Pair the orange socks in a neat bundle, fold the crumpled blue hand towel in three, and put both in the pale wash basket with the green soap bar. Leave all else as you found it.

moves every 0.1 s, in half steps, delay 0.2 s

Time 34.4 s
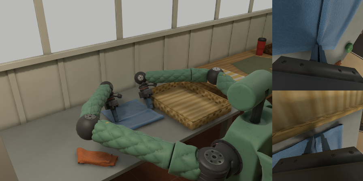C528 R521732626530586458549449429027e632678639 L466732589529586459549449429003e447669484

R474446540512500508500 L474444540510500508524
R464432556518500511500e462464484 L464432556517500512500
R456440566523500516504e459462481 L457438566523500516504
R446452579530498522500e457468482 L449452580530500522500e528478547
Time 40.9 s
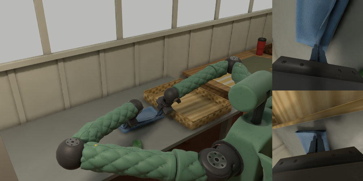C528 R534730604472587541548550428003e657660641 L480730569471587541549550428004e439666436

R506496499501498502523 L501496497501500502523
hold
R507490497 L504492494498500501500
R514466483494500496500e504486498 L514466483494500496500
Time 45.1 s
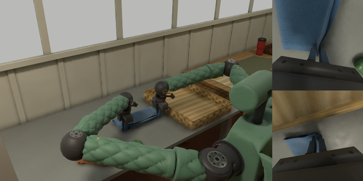C528 R533735605494599509554511417009e654666642 L479735570495599509554510416010e439666448

R492444521493500494500 L489444520493500494500e508474527
R491434519493500494500 L491434519491500495500
R492432517492500497500e484478494 L492432517492500497500
R492442517492500497500 L492440517492500497500
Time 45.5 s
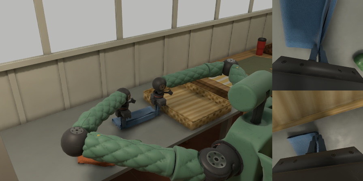C528 R531729608497600505554506416008e653664641 L477729574498600505554506416008e440662450

R494462511 L494462511
L498482505
R502496499499500498500
hold
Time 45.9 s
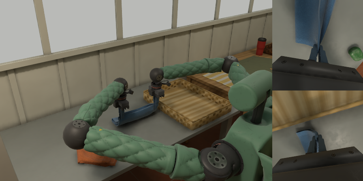C528 R529718612499600500554501416008e652659640 L475718577500600500554500416007e442658455

hold
hold
hold
R504498498 L504496498
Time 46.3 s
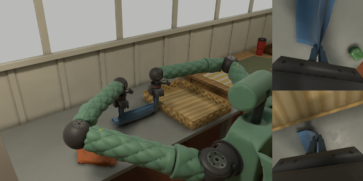C528 R529717612500600500554500416008e652659640 L475718577500600500554500416007e442657455

R505496496 L503494497
L503494497
hold
hold
hold
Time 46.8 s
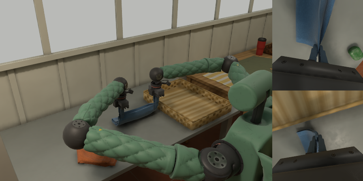C528 R529717611500600500554500416008e652659640 L475717576500600500554500416007e442657454

R491450515500498500500 L490450516500498500500
R480402533500496500500e478468490 L480404533500496500500e517464536
R478378543500496500500e475456485 L476378544500494500500
R482388543501496502500e476464487 L482388543498494501500
R490396551501494502500e482470489 L490398551500494500500
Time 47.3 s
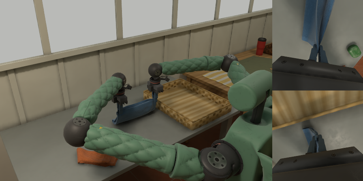C528 R526708615500600500555500417008e651655639 L472708580500600500555500416007e443653456

R502412556e490476492 L503412556500496500500
R516430565503496503500e506482495 L517430562503496503500
R528442571506498504500 L530440570505498506500
R545456579510498507500 L544456577508498507500
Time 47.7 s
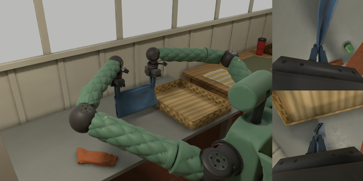C528 R524687625500600500558500418008e649647637 L469687590501600500558499418007e448644466

R557470586510500508500 L557470582510500508500
R569484594510500508500e561514509 L569484589512500508500e541488589
R575492598512500508500e567516507 L578492594512500508500e546488596
R578496599514500507500e570520508 L581496595512500508500e551492598
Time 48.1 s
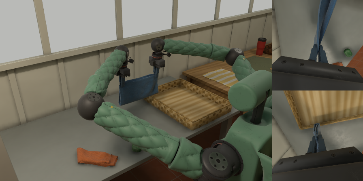C528 R532678641495600505558507419008e659645637 L477678606496600505559506419007e454639480

R579498596512500508500e564526506 L582498594512500508500e554498599
R578498599512500508500e563526504 L581498595512500508500e561500600
R579496600512500508500e561526503 L581498595512500508500e565504600
R577496597512500508500e555526501 L580498593512500508500e566506597
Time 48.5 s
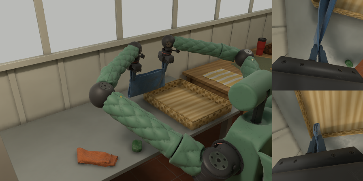C528 R547677662490599513558517420008e676648638 L493677626491599513558516420007e464635498

R575500593512502508500e551526501 L577502588512500508500e568508592
R570512587512502508500e548530500 L571512584512500508500e566514587
R562526577511500506500e540536501 L563526575512500508500e560522578
R549544564509500505500e532540503 L550544561510500507500e549532568
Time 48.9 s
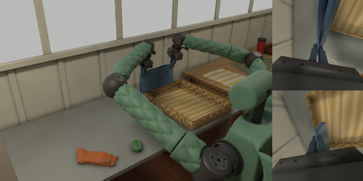C528 R563678683485597521556526422008e690652638 L510678647486597520557524421007e477633516

R540560550e526542504 L541560547506500504500e538542560
R535574534505500502500e526544504 L535576534505500502500e528548551
R531582519503500503500e528546503 L532582518503500503500e519550542
R533580500503500503500e532544498 L533582500503500503500e509546529
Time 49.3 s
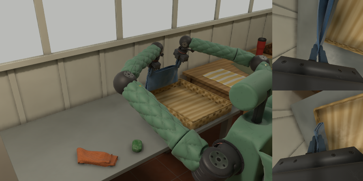C528 R574687698481595526555532423008e700659638 L522687661482595525556531423007e487637528

R536576483e536542497 L536576483e502538519
R539570465e539536493 L538570463
R540570449 L540572449
R541566440 L541568440
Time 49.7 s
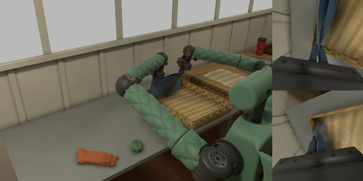C528 R581704700480594528555534424008e709666637 L529704663480594527555533424007e488643532

R543564439 L543564439e487524500
R541558440 L541556440e489520501
R539550441 L539550441e492520501
R538540443 L538540443e494518501
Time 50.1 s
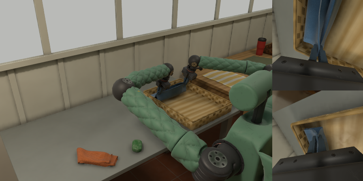C528 R590719689480594528555534424008e721673633 L538719652480594527555534424007e483647530

R532530450 L534530449e497516503
R520516467 L520516467e497514503
R507504486 L507506486e504512509
hold
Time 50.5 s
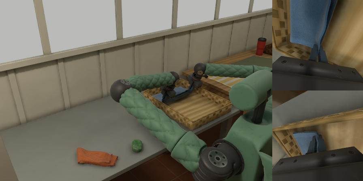C528 R598729678480594528555534424008e731677629 L546729641480594527555534424007e481648528

hold
hold
hold
R500494496 L498494496
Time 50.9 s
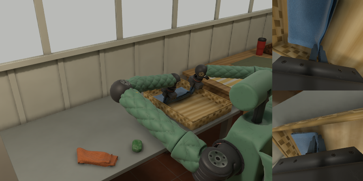C528 R599730676480594527555534424008e732677629 L547730639480594527555533424007e481648528

R498494495 L498494495
hold
R498494496
hold
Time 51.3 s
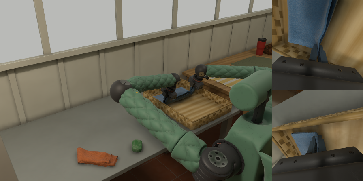C528 R599730676480594527555534424008e732677629 L547729639480594527555533424007e481648527

hold
hold
R501496497500500500510 L500496496503502501509
R501496497500500500525 L502496495503502501525
R500496496 L501496493
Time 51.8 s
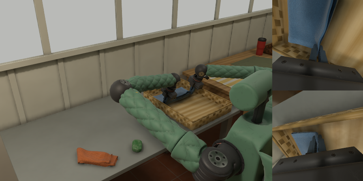C528 R599729676480594527555534424008e732677629 L546729639480594527555534424007e481648527

R501490493 L503490492
R510464482499500498500 L510462482497500499500
R518432472496500495500 L517430470494500496500
R518416463494500496500 L518414461493500494500e500470485
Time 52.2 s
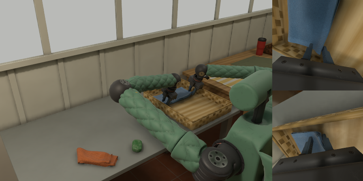C528 R599728675480594527555534423033e732677629 L547728638480594528554534423032e480647527

R510416458490500493500 L509416456492500493500e495472480
R488428444483496486500 L481426445480494485500e479490472
R464438431472490478500 L452438434469488475500e461510463
R443452418469484475500 L428454425469484475500e448520449
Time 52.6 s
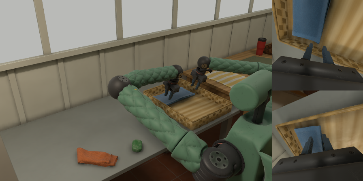C528 R602712668484596522556527422033e734673627 L550712630484596522556527422032e479640522

R433462410472482478500e400462537 L416470417475484478500e443520438
R430476404483482486500e410470530 L413482410483484488500e438518423
R429486403493480494500e420480523 L412492408494482496500e440514415
R428494401499480498500e424488521 L411500406498482501500e443514408
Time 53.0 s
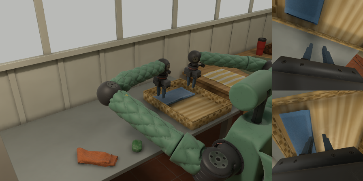C528 R591704651499600502567502426033e718665634 L535704614499600502567502426032e468641509

R424498401500480500500e418486522 L408500408500482500500e444514402
R425498402500480500500e416486518 L408500410500482500500e449518402
R425500402500480500500e411488516 L408502410500482500500e455520402
R424500401500480500500e405488514 L409504407498482501500e458524398
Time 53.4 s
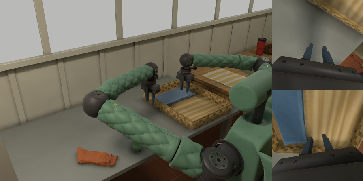C528 R576703631500600501577500436033e703660637 L516703595500600501576501435032e456642487

R425498402498480501500e402488512 L410500409498484501500e464522398
R427496402498482501500e399488509 L410500409500484500500e468524396
R426498400500482500500e392490505 L408500410500482500500e472528394
R427498402500480500500e391490501 L410502409500482500500e479528395
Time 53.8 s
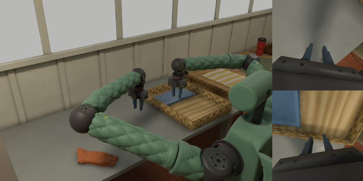C528 R560703610500600500585500448033e685656640 L498704577500600501583501445032e447645464

R425500402500480500500e388492496 L410500409498482501500e482530398
R427498403499480503500e387492492 L413500410498482501500e489532399
R427498403499480503500e387494488 L414500412500482500500e493536402
R430498404500480500500e384496482 L414500412500482500500e496538405
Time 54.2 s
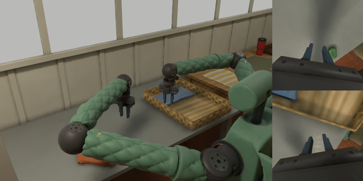C528 R544703590500600501592500460033e663652640 L479705557500600501590501456032e442651439

R428498405500480500500e382498477 L414500412498482501500e500540408
R428500405498480501500e384498472 L411500411498484501500e505538410
R427500403498480501500e383500465 L411500411500484500500e508536411
R429498403500480500500e383500461 L411502411500482500500e512538415
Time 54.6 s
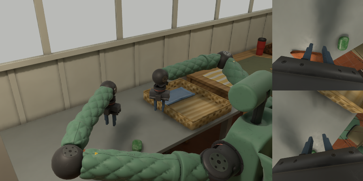C528 R529703570500600501597500474033e640649635 L460706539500600501595500468032e442658416

R430500404501480502500e385504456 L413504414498482501506e513538426
R433508410499482503500e393510454 L413514421497484499500e511538438
R437520414498482501518e398518454 L413526430498488495518e512536449
R443538423500486500500e406526457 L412540441497494488500e508532465
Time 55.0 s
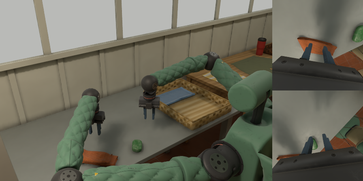C528 R514704549500600501599500488033e617647627 L441708520501600501598499480038e445666397

R450554433501492502539e416534461 L419546453497498484500e503524483
R456574441e426546468 L447532471
R465582452e437550472
R482554471 L504496500
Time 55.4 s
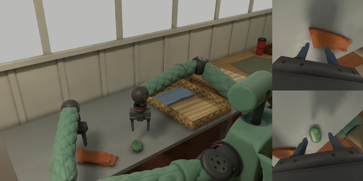C528 R502714534500600501600500497076e598651618 L423717509510599499598490484055e447673387

hold
R502496499 L504494500500500500500
hold
R502498499
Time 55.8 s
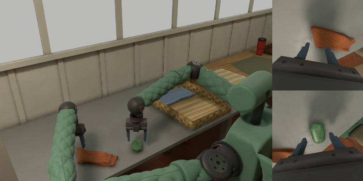C528 R498724529500600501600500497076e590657614 L422717508510600499598490484055e448674386

hold
R503498501 L503498501
R503498503 L504498505
R503498503
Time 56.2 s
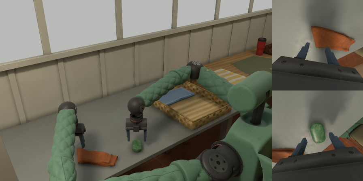C528 R498724529500600501600500497076e590657614 L422717508510599499598490484055e448674386

hold
hold
R503516497 L504528500
R504534494498502501500 L506560504500498500500
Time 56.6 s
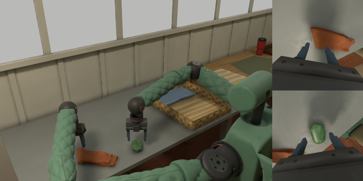C528 R498724529500600500600500497076e590657614 L422717509510599499598490484055e447673387

R505540496 L506572504
R504532498 L505558502498498501500
R504528498 L506546499
R504526498500500500488e490518498 L506536499500498500486
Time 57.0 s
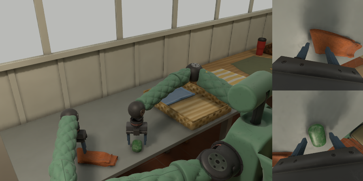C528 R498730528500600500600500496076e590661615 L423729509510599499598490485055e447676387

R504516498 L509518500
R502504499500500500476 L513506499500500500473
L516502497
R503498501500500500490 L514504496501500502490
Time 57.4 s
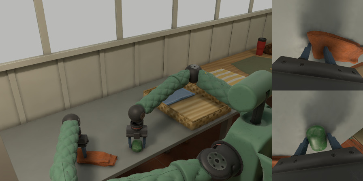C528 R498735528500600500600500496057e589663615 L424735509511599499598489486032e447677387

R503498501500500500490 L516504497500500500490
R502498499500500500490 L516504497500500500490
L518504496500500500491
L515506495498500501494
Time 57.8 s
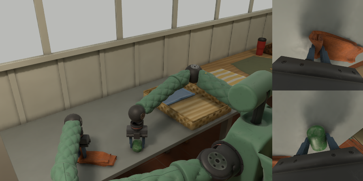C528 R498735528500600500600500496054e589663615 L427735509511599499598489486013e447678386

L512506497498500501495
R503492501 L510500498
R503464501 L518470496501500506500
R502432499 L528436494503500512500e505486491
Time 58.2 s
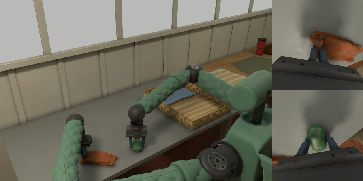C528 R498735528500600500600500496054e589663615 L429735509510599498598490486009e447678386

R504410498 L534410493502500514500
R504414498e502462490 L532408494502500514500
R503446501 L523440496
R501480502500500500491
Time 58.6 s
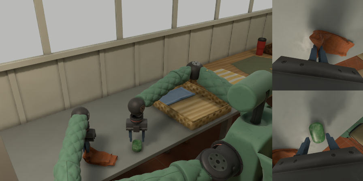C528 R498722528500600500600500496055e590658615 L434722508502600500599498486008e449676383

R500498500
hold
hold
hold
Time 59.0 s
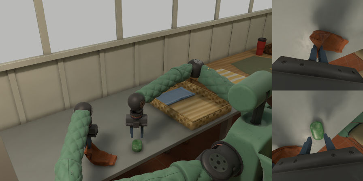C528 R498718528500600500600500496041e591654614 L435718508500600500599500486008e449675383

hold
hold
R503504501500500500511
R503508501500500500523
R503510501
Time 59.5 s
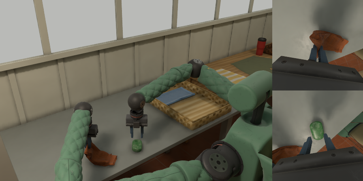C528 R498718528500600500600500496041e591654614 L436718508500600500599500486008e449675383

R504510498500498500511
R504512498
R504514498500498500503
R503522501
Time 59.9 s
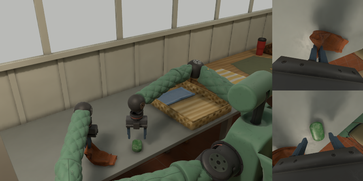C528 R498720529500600500600500496075e591655614 L435718508500600500599500486008e449675383

R503534501
R503540501
R504542498e488524497
R504540498e487522495
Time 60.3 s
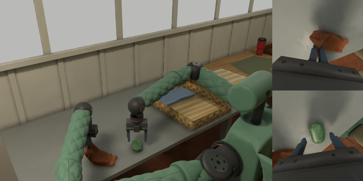C528 R498725529500600500600500497078e590659615 L435718508500600500599500486008e449675383

R502534499
R502520499
hold
hold
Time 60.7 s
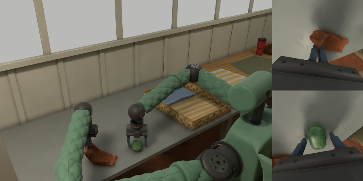C528 R498734529500600500600500497078e589662615 L435718508500600500599500486008e449675383

R504498500501500502484
hold
hold
hold
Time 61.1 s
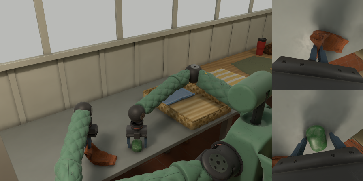C528 R498735529500600500600500497078e589663615 L435718508500600500599500486008e449675383

R502496499500500500485
hold
hold
hold
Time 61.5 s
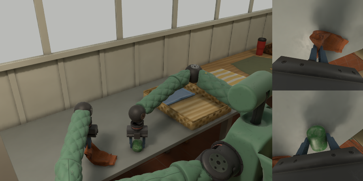C528 R498735529500600500600500497056e589663615 L435718508500600500599500486008e449675383

R502496499500500500490
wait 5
R502494499
R502480499
R502464499
R503450501
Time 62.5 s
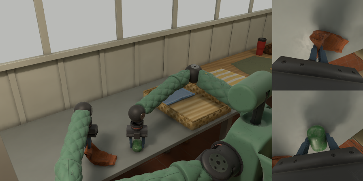C528 R498735529500600500600500497054e589663615 L435718508500600500599500486008e449675383

R503438501
R504430498e501472493
R504432498e500470491
R502454499
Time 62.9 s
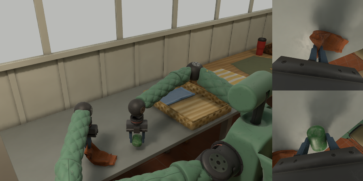C528 R498725529500600500600500497054e590659615 L435718508500600500599500486008e449675383

hold
hold
hold
hold
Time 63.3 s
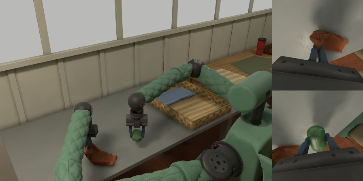C528 R498718528500600500600500497054e591654614 L435718508500600500599500486008e449675383

hold
R504496498
R503496497
hold
R502496499
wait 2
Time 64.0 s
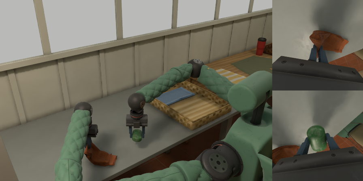C528 R498718528500600500600500497054e591654614 L435718508500600500599500486008e449675383

R534468522 L519462498
R566442544500502500500 L537430494
R587438561500506500500e585476547 L548410496
R593456563500512500500e589482545 L548412494
R594476567499518498500e593492545 L544416495
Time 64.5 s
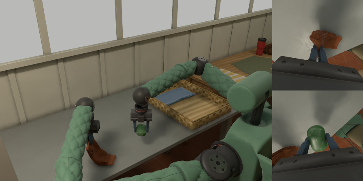C528 R506711534499600500600501496054e598651618 L440709507500600500599500486008e449674383

R597490568499520498500e600504547 L543424498
R599496572501522497500e607508546 L546428505
R600498571500522500500e611510542 L552434514498498501500
R600498571500522500500e615510536 L556442523500494500500
